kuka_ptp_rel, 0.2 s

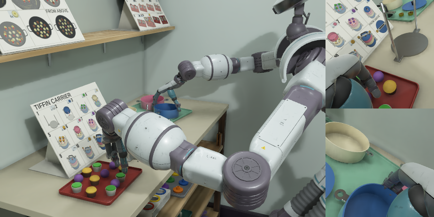R joints 70 70 -54 106 45 -64 57, 725 -459 49, 0 1 -100, 96 -29 0, 119, tips 23 -28 145, 30 132 152, 6 131 154. L joints 62 54 -31 97 82 -77 -18, 701 329 67, -18 -6 -98, -69 72 9, 28, tips 21 -24 153, 22 -92 155, 8 -54 93. Torso joints 460. Base. Camera 280 1416 635, 23 -93 -29, -97 -24 1

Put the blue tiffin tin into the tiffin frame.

R: SET_thumb({thumb_x -0.6, thumb_y 2.1, thumb_z 0.6})
R: SET_index({index_x -0.5, index_y -4.7, index_z 1.6})
R: SET_middle({middle_x 0.0, middle_y -4.7, middle_z 0.8})
L: GRIP(28.5)
